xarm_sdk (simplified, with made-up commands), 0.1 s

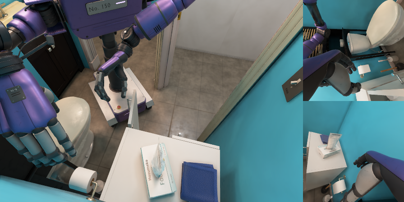R 805 -461 645, 0 0 -100, 100 0 0, 168, tips 26 -18 216, 37 182 218, 7 183 219, -22 184 213, -49 181 180. L 621 -198 461, 75 -20 -63, 26 97 0, 60, tips 26 -38 217, 37 -125 220, 7 -125 219, -22 -126 212, -48 -129 191. Camera 1173 -318 1186, -47 32 -82, 52 86 3
right.set_servo_cartesian([804.6, -461.3, 644.9, -179.8, 0.2, 89.9])
right.set_gripper_position(850)
right.move_thumb(26.2, -18.5, 216.2)
right.move_index(36.9, 182.3, 218.3)
right.move_middle(6.9, 183.1, 219.3)
right.move_ring(-21.9, 183.8, 212.8)
right.move_little(-49.1, 180.7, 180.0)
left.set_servo_cartesian([621.4, -198.0, 461.0, 179.6, 51.0, 164.9])
left.set_gripper_position(306)
left.move_thumb(25.9, -38.4, 217.4)
left.move_index(36.9, -125.3, 219.7)
left.move_middle(7.0, -124.9, 219.0)
left.move_ring(-21.9, -125.8, 212.5)
left.move_little(-48.4, -129.4, 191.5)

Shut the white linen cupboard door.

right.set_servo_cartesian([804.8, -461.4, 645.0, -179.9, 0.2, 89.9])
left.set_servo_cartesian([613.6, -199.9, 411.4, 179.6, 50.3, 164.4])
left.set_gripper_position(305)
left.move_thumb(26.0, -38.5, 217.4)
left.move_middle(7.1, -124.7, 219.1)
left.move_ring(-21.8, -125.5, 213.2)
left.move_little(-48.1, -129.2, 191.4)
